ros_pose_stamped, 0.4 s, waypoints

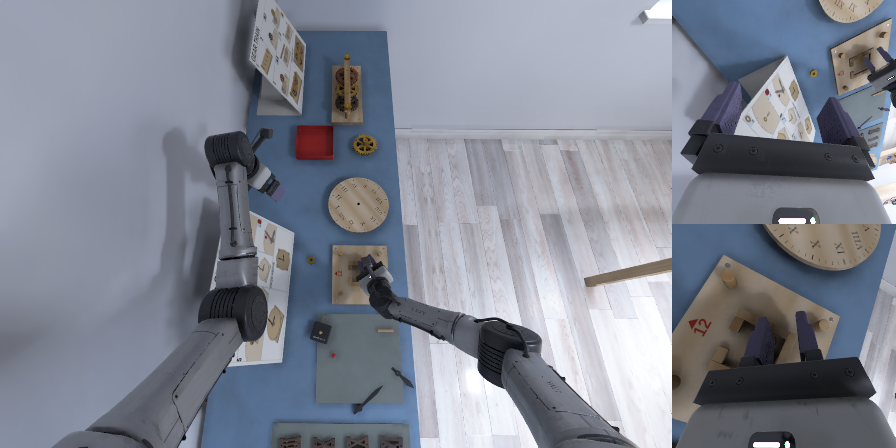R 440 -103 43, 79 21 -58, 47 -82 34, 30. L 587 191 310, 8 -17 -98, -58 -81 9, 94. Base. Head 0 69. Camera 216 0 984, 36 0 -93, 0 -100 0
right_pose: {position: {x: 0.4405, y: -0.1031, z: 0.0434}, orientation: {x: 0.836, y: 0.302, z: 0.457, w: 0.036}}
right_gripper: {position: 0.0297}
left_pose: {position: {x: 0.5873, y: 0.1905, z: 0.3100}, orientation: {x: 0.948, y: -0.304, z: 0.067, w: 0.071}}
left_gripper: {position: 0.0940}
base: {forward: 0.0000, left: 0.0000, turn_left: 0.000}
head: {pan: 0.001, tilt: 1.202}

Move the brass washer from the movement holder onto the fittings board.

right_pose: {position: {x: 0.4347, y: -0.0982, z: 0.0410}, orientation: {x: 0.836, y: 0.302, z: 0.457, w: 0.037}}
left_pose: {position: {x: 0.5874, y: 0.1904, z: 0.3101}, orientation: {x: 0.948, y: -0.304, z: 0.067, w: 0.071}}
base: {forward: -0.0001, left: 0.0000, turn_left: 0.000}
